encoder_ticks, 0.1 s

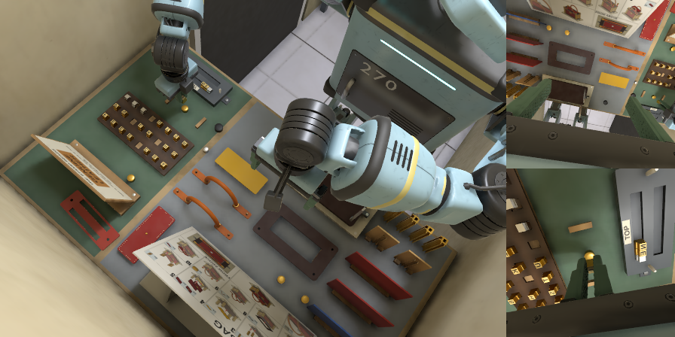R joints 63 85 -78 112 78 -70 120, 312 -468 66, -5 0 -100, -100 2 5, 10. L joints 117 -2 -81 65 -78 104 -110, 459 -60 398, 0 0 -100, 0 -100 0, 110. Torso joints 506. Base. Camera 729 6 1115, -33 -16 -93, -62 78 9
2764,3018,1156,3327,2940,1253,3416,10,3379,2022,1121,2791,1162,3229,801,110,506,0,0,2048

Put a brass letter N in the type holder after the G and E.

2726,3098,1141,3393,2945,1296,3409,0,3380,2022,1121,2791,1162,3229,801,110,506,0,0,2048
